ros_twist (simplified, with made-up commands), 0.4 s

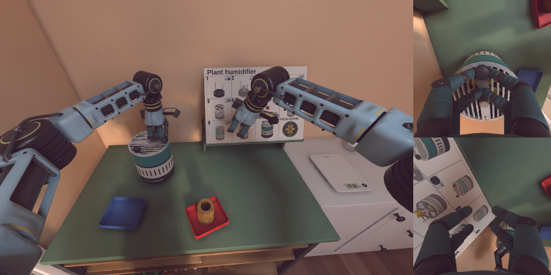R 632 55 1086, 37 31 -88, -93 14 -34, 32, tips 19 -24 131, 19 24 131, -19 24 131, -19 -24 131. L 572 343 1015, 0 0 -100, -97 -26 0, 20, tips 19 17 130, 19 -18 131, -19 -6 127, -19 7 127. Base. Head 16 39. Camera 138 26 1424, 75 22 -63, 28 -96 0

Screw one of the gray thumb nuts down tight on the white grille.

right_twist: {linear: {x: 0.000, y: 0.000, z: 0.000}, angular: {x: 0.00, y: 0.00, z: 0.00}}
right_gripper: {position: 0.032}
right_thumb: {thumb_x: 0.000, thumb_y: 0.000, thumb_z: 0.000}
right_index: {index_x: 0.000, index_y: 0.000, index_z: 0.000}
right_middle: {middle_x: 0.000, middle_y: 0.000, middle_z: 0.000}
right_ring: {ring_x: 0.000, ring_y: 0.000, ring_z: 0.000}
left_twist: {linear: {x: 0.004, y: 0.000, z: 0.000}, angular: {x: 0.00, y: 0.01, z: -0.11}}
left_gripper: {position: 0.005}
left_thumb: {thumb_x: 0.000, thumb_y: 0.000, thumb_z: 0.000}
left_index: {index_x: 0.000, index_y: 0.000, index_z: 0.000}
left_middle: {middle_x: 0.000, middle_y: 0.000, middle_z: 0.000}
left_ring: {ring_x: 0.000, ring_y: 0.000, ring_z: 0.000}
cmd_vel: {linear: {x: 0.000, y: 0.000}, angular: {z: 0.000}}
head: {pan: 0.00, tilt: 0.00}
